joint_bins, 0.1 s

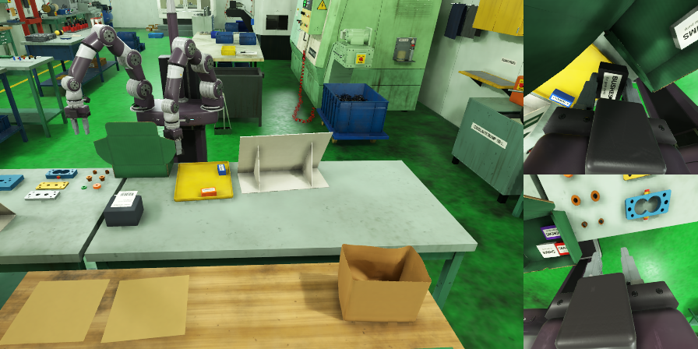R joints 42 11 20 110 3 37 -45, 325 -419 1061, 5 0 -100, 0 -100 0, 36. L joints -30 26 19 112 -1 24 -23, 358 17 971, -1 1 -100, -81 -59 0, 46. Torso joints 774. Base. Camera 1906 307 1695, -87 8 -49, 8 100 2

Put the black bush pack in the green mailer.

128 128 128 128 128 128 128 99 116 137 124 115 130 136 114 97 128 128 128 128
